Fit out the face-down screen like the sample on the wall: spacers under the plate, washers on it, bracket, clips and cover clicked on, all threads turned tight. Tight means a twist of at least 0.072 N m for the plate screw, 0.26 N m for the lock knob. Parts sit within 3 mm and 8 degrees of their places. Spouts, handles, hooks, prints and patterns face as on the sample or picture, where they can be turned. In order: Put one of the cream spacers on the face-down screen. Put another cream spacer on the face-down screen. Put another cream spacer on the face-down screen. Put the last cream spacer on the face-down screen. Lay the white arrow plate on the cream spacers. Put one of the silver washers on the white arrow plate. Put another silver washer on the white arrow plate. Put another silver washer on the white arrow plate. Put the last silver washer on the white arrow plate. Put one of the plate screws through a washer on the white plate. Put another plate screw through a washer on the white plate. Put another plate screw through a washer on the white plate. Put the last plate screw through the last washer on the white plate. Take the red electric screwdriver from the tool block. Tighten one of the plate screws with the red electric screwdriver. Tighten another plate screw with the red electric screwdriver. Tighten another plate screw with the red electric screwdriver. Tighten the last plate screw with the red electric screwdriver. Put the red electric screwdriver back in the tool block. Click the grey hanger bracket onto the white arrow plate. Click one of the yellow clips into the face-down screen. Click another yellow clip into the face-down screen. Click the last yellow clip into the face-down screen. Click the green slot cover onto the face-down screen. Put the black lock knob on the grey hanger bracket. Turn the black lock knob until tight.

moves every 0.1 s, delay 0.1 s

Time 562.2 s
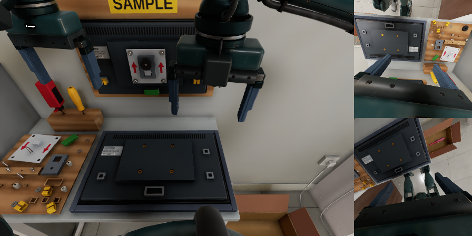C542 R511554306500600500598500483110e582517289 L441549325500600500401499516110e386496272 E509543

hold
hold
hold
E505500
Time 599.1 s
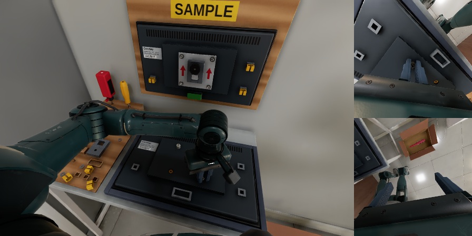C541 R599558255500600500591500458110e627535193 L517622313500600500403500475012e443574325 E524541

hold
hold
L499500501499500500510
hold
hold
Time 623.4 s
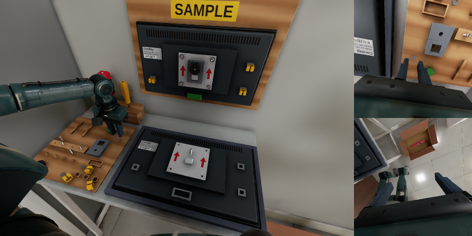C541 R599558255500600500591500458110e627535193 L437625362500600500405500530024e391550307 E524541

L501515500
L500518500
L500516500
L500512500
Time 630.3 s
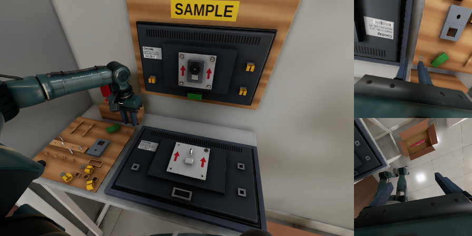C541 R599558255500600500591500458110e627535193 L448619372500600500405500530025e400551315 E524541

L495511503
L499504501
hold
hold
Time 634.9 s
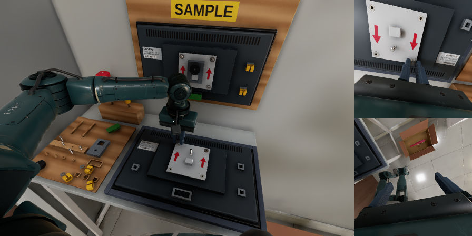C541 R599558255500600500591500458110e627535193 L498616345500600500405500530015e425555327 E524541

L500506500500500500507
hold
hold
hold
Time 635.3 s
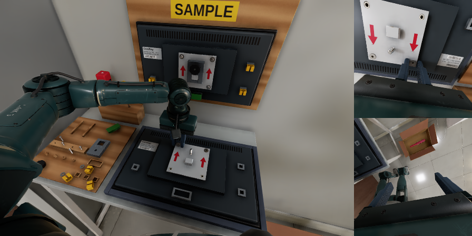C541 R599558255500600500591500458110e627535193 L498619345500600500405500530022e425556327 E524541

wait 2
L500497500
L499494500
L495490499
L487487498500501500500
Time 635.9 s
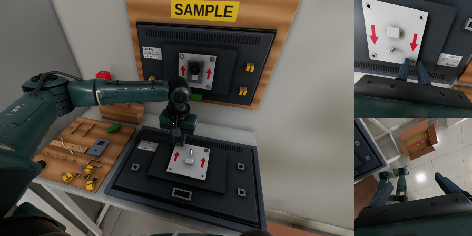C541 R599558255500600500591500458110e627535193 L498617344500600500405500530022e425556327 E524541

L468486496500503500500
L451488493500505500500
L439492490500505500500
L435495489500505500503
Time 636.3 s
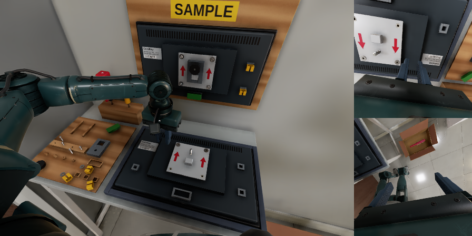C541 R599558255500600500591500458110e627535193 L482612342500600500406500535022e413553323 E524541

L434498489499506500500
L434501489499506501500
L434504489500506501500
L434506490500506500500
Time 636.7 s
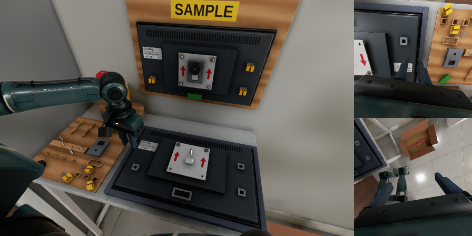C541 R599558255500600500591500458110e627535193 L454612337500600500410500543025e390548306 E524541

L434509490500506500500
L436512490500505500500
L440516490500505501500e481488458
L445521491500505501500e488492466
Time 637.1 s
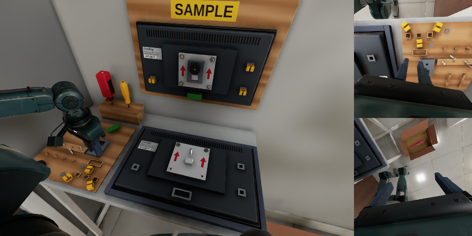C541 R599558255500600500591500458110e627535193 L426616333501600500413500550025e375541285 E524541

L463521495
L480518497500501500500
L494510499
L499504500
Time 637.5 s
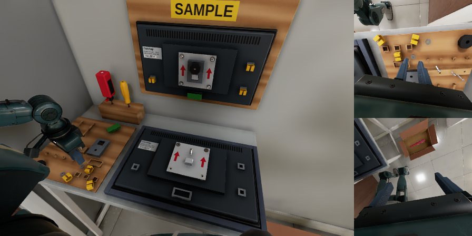C541 R599558255500600500591500458110e627535193 L412624331500600500415500553025e372538275 E524541

hold
L500500500
hold
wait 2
L500508500
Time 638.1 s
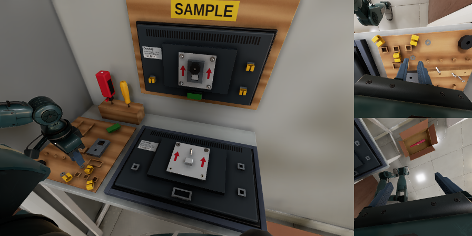C541 R599558255500600500591500458110e627535193 L412624331500600500415500553025e372538275 E524541

L500515500
L500518499
L500516499
L501511500
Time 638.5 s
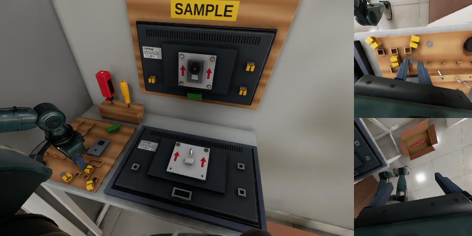C541 R599558255500600500591500458110e627535193 L412630330500600500415500553025e373539277 E524541

L500507500
L500504500
hold
hold
L500500500
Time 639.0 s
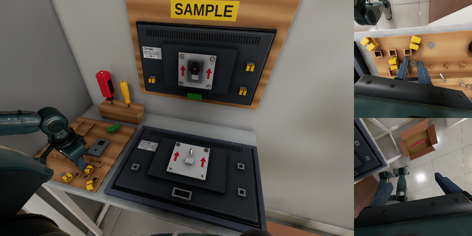C541 R599558255500600500591500458110e627535193 L412633331500600500415500553025e373540279 E524541

L500500500500501500489
hold
hold
hold
hold
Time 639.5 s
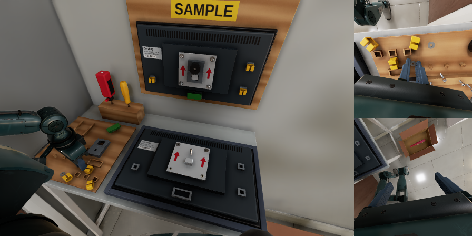C541 R599558255500600500591500458110e627535193 L412633331500600500416500554015e373540279 E524541

hold
L500485500
L501471500
L504470499
L510475498
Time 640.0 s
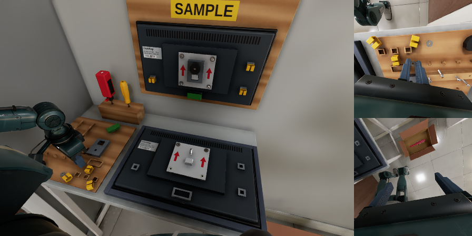C541 R599558255500600500591500458110e627535193 L413627331500600500416500554015e372538276 E524541

L528475496
L547473493
L560476490
L565480489
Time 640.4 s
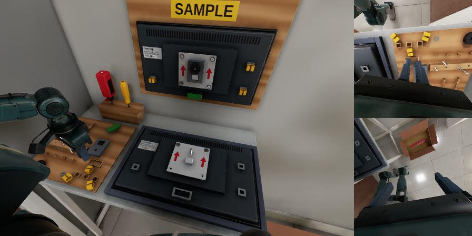C541 R599558255500600500591500458110e627535193 L424615329500600501416500554015e373539278 E524541

L567484489499500500500
L568487489e532516555
L569490489e541513557
L568492489e549510555
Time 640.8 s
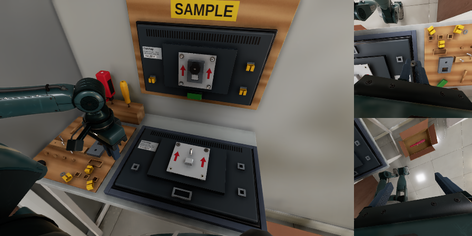C541 R599558255500600500591500458110e627535193 L453608324500600500416500554015e383545298 E524541

L569495489e558512552
L570497489e566509547
L570499489e570509539
L570502489e572509530
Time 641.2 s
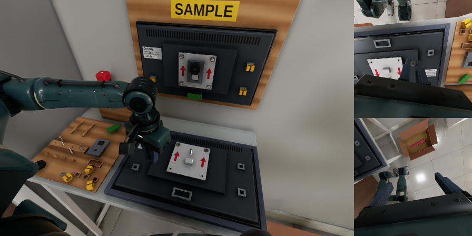C541 R599558255500600500591500458110e627535193 L482605319500600500416500554015e407550320 E524541

L567507489
L559513490
L542516493
L523516496
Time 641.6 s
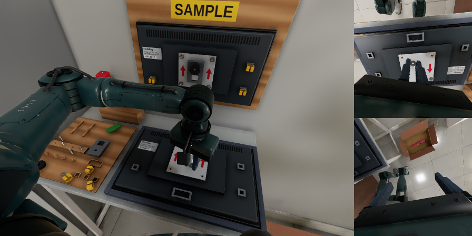C541 R599558255500600500591500458110e627535193 L510608315499600500416499554015e437554330 E524541

L508511499
hold
hold
L500500500
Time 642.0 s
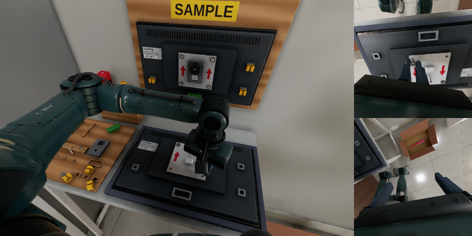C541 R599558255500600500591500458110e627535193 L516613314500600500416500554015e443557330 E524541

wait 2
L500505500
L500510500
L500513500
L500513500
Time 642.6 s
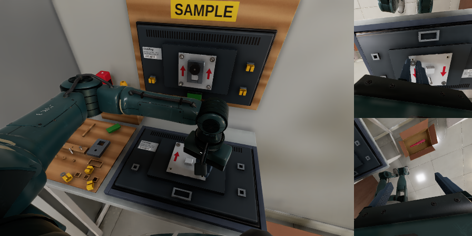C541 R599558255500600500591500458110e627535193 L516615314500600500416500554015e442558330 E524541

L500510500
L500506500500500500507
hold
hold
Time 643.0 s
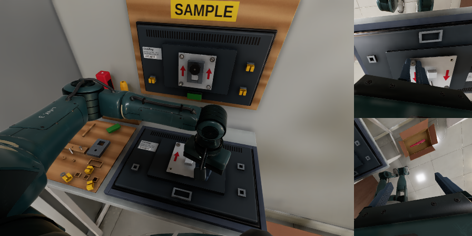C541 R599558255500600500591500458110e627535193 L516619314500600500416500554022e443560329 E524541

hold
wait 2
L500497500
L500493500
L496487500
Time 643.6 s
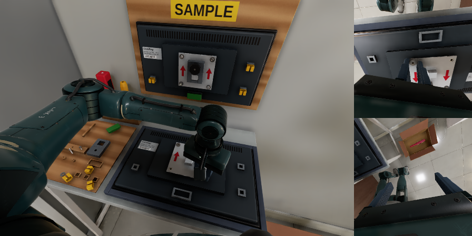C541 R599558255500600500591500458110e627535193 L516618314500600500416500554022e443560329 E524541

L489483501500499500500
L470482503500498500500
L451483504500497500500e451486494
L439486505500496500500e437485487
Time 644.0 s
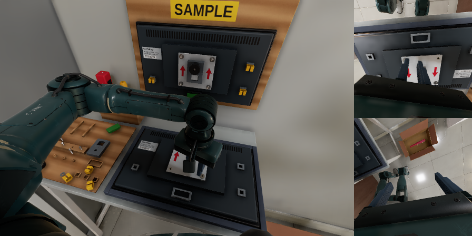C541 R599558255500600500591500458110e627535193 L507611315500600500415500552022e436557329 E524541

L433491505500496500503e431487477
L431496505500496501500e429488468
L430499505500495501500
L431501505499495501500
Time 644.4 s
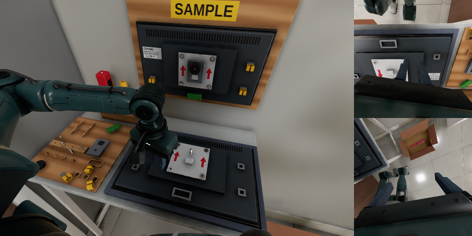C541 R599558255500600500591500458110e627535193 L479608317500600501412500547025e407551320 E524541

L432503505499496500500
L432505505500496500500
L431506505500495501500
L431507506500495501500
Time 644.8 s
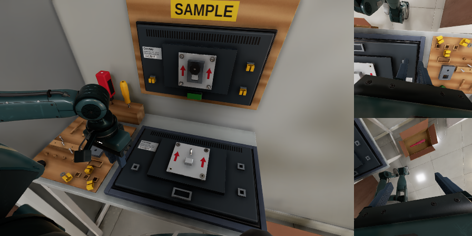C541 R599558255500600500591500458110e627535193 L450609319501600500409501541025e382545296 E524541

L432509506500496501500e477485443
L433512506500496501500
L434515506500496500500
L436519505500496500500
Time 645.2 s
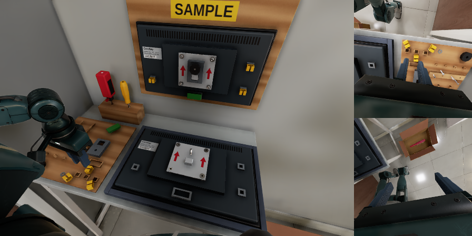C541 R599558255500600500591500458110e627535193 L417615322500600500406501534025e370537268 E524541

L443521504501496500500
L461521503
L479518502500499501500
L492510501
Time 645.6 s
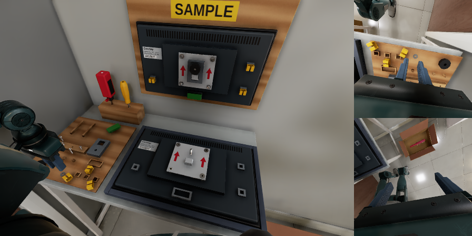C541 R599558255500600500591500458110e627535193 L400622323501600500405501531025e370534262 E524541

hold
L501500500
hold
hold
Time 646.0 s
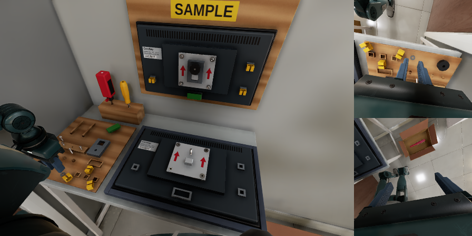C541 R599558255500600500591500458110e627535193 L399624323500600500405500530025e370534263 E524541

hold
hold
hold
L501500500
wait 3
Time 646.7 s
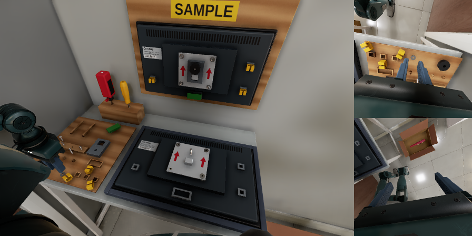C541 R599558255500600500591500458110e627535193 L399624323500600500405500530025e370534263 E524541

L500508500
L500516500
L499519500
L499517500
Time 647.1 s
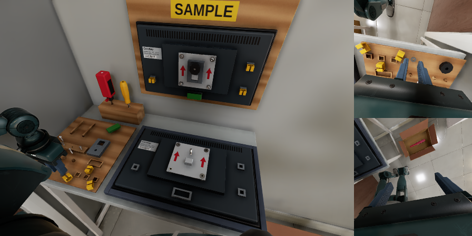C541 R599558255500600500591500458110e627535193 L399628323500600500405500530025e370535265 E524541

L500512500
L500508500e500504502
hold
hold
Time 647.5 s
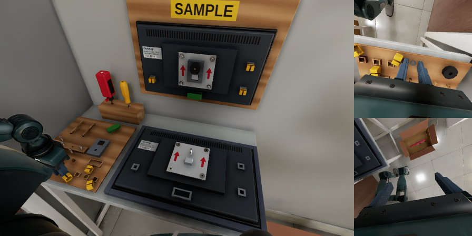C541 R599558255500600500591500458110e627535193 L399632323500600500405500530025e370535268 E524541

hold
hold
hold
L500500500500500500489
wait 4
